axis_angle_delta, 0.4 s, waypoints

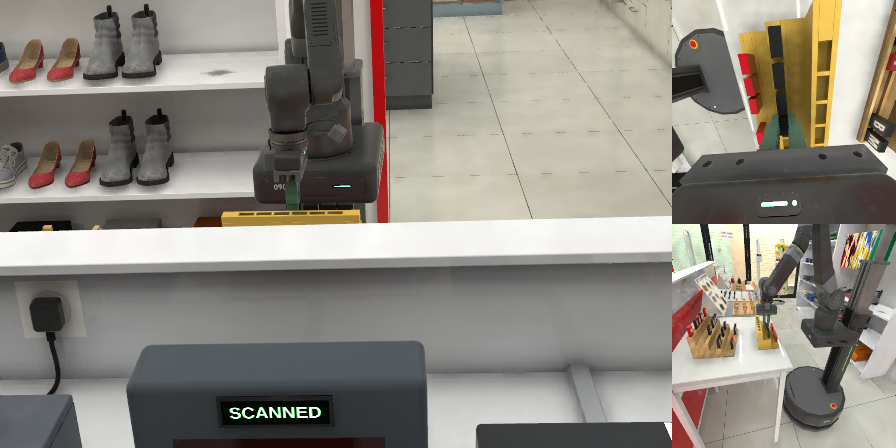R 439 -3 90, 0 0 -100, 100 2 0, 11. Base. Camera 2020 252 751, -91 -10 -40, -9 99 -5

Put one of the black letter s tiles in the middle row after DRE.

position: 0.0 0.0 0.0; rotation: 1.00 0.04 -0.02 0.5; gripper: 3.0
base: 0.0 0.0 0.0
